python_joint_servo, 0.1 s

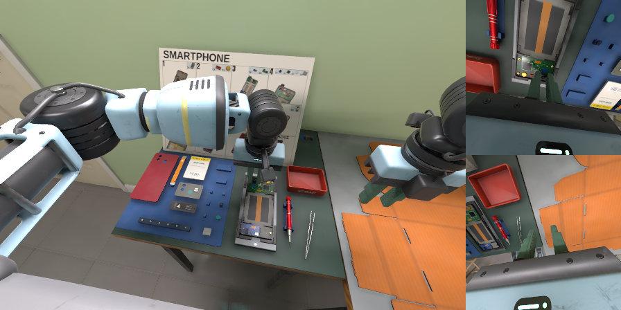R joints 149 55 -111 123 -78 82 66, 436 -242 118, 0 0 -100, -1 -100 0, 30. L joints 121 11 -93 89 88 -86 76, 506 -4 32, -1 0 -100, 2 100 0, 12. Torso joints 309. Base. Head 9 49. Camera 222 12 444, 65 10 -75, 15 -99 0
right.servo_j([2.595, 0.953, -1.941, 2.151, -1.365, 1.430, 1.151])
right.gripper.move(0.030)
left.servo_j([2.108, 0.198, -1.631, 1.545, 1.540, -1.503, 1.331])
left.gripper.move(0.012)
torso.move(0.309)
base.move(0.000, 0.000, 0.000)
head.move(0.152, 0.849)

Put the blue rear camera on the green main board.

left.servo_j([2.122, 0.222, -1.619, 1.588, 1.551, -1.518, 1.348])
